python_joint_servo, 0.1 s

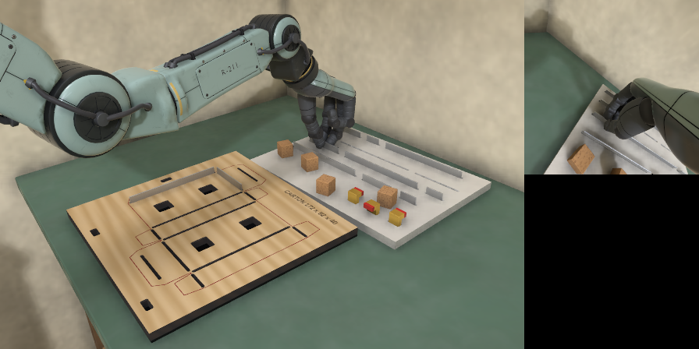R joints -1 39 59 -6 -60 10, 842 13 33, 4 0 -100, 99 -13 4, 0, tips 20 48 148, 31 65 149, 8 65 150, -13 49 76. Torso joints 623. Base. Camera 142 -534 447, 61 63 -48, 70 -71 -5
arm.servo_j([-0.017, 0.686, 1.027, -0.107, -1.039, 0.170])
arm.gripper.move(0.000)
arm.move_thumb(0.020, 0.048, 0.148)
arm.move_index(0.031, 0.065, 0.149)
arm.move_middle(0.008, 0.065, 0.150)
arm.move_ring(-0.013, 0.049, 0.076)
torso.move(0.623)
base.move(0.000, 0.000, 0.000)

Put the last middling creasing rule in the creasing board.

arm.servo_j([-0.017, 0.686, 1.033, -0.107, -1.044, 0.170])
arm.move_thumb(0.021, 0.059, 0.144)
arm.move_index(0.029, 0.060, 0.148)
arm.move_middle(0.008, 0.059, 0.147)
arm.move_ring(-0.013, 0.049, 0.074)
